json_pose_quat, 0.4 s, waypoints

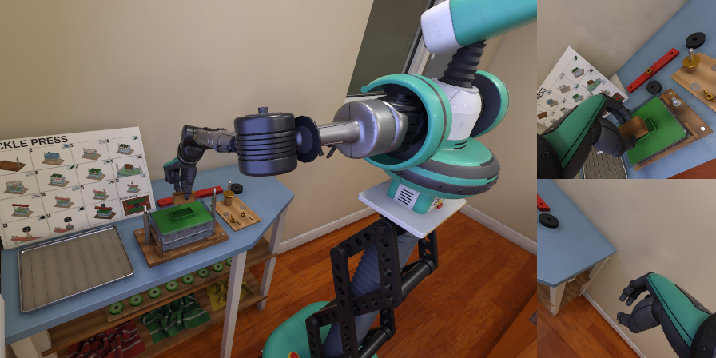R 447 -217 154, 0 0 -100, 98 18 0, 18, tips 15 30 125, 24 63 125, 6 63 126, -10 40 66, -21 39 60. L 430 465 180, -17 11 -98, -98 6 18, 25, tips 14 -26 124, 24 -65 125, 6 -66 125, -10 -42 56, -22 -42 51. Base. Camera -253 808 718, 60 -61 -52, -63 -76 15
{"right": {"position": [0.447, -0.217, 0.154], "rotation": [0.000, 0.639, 0.769, -0.001], "gripper": 0.018, "thumb": [0.015, 0.030, 0.125], "index": [0.024, 0.063, 0.125], "middle": [0.006, 0.063, 0.126], "ring": [-0.010, 0.040, 0.066], "little": [-0.021, 0.039, 0.060]}, "left": {"position": [0.430, 0.465, 0.180], "rotation": [0.026, 0.677, -0.729, -0.099], "gripper": 0.025, "thumb": [0.014, -0.026, 0.124], "index": [0.024, -0.065, 0.125], "middle": [0.006, -0.066, 0.125], "ring": [-0.010, -0.042, 0.056], "little": [-0.022, -0.042, 0.051]}, "base": [0.000, 0.000, 0.000]}

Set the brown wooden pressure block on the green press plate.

{"right": {"middle": [0.006, 0.064, 0.125]}, "left": {"position": [0.430, 0.466, 0.152], "rotation": [0.023, 0.677, -0.729, -0.099], "gripper": 0.010, "thumb": [0.016, -0.045, 0.119], "index": [0.022, -0.055, 0.122], "middle": [0.006, -0.058, 0.123]}}
